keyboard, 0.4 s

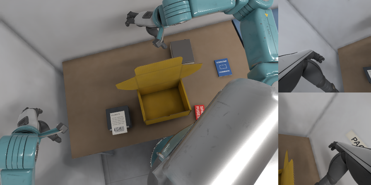R -39 633 433, -2 100 1, -77 -2 64, 96, tips 16 -37 106, 21 130 107, 4 130 108. L -349 599 106, 0 100 0, 67 0 -74, 96, tips 15 12 123, 21 -106 124, 4 -106 125. Base. Camera 1096, -10 94 32, 99 10 0

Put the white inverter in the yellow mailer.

R> d43 f86 w39 q11 j1
